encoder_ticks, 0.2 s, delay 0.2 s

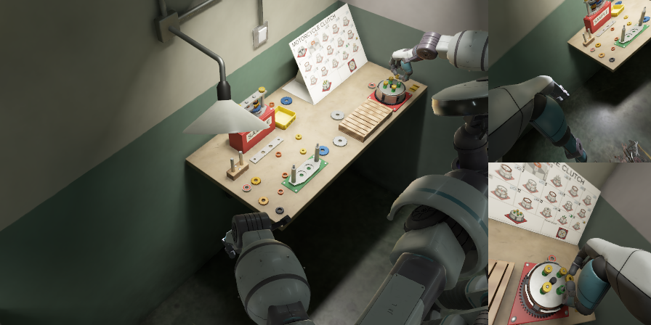R joints 26 84 -16 94 57 -47 43, 644 -711 100, 0 -1 -100, 91 -42 1, 5, tips 24 38 133, 27 73 135, 9 55 79. L joints 69 105 -53 134 84 -58 26, 442 450 235, -25 4 -97, -95 17 25, 119, tips 22 14 152, 30 -130 154, 6 -130 154. Torso joints 477. Base. Camera -94 939 1428, 50 -47 -73, -73 -68 -6
2342,3001,1869,3116,2700,1512,2534,5,24,38,133,27,73,135,9,55,79,2835,3246,1444,3574,3001,1393,2339,119,22,14,152,30,-130,154,6,-130,154,477,0,0,2048

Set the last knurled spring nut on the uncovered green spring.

2279,3070,1860,3133,2756,1595,2539,0,25,43,131,28,68,133,9,55,78,2835,3246,1445,3575,3000,1392,2340,119,22,14,152,30,-130,154,6,-130,154,477,0,0,2048
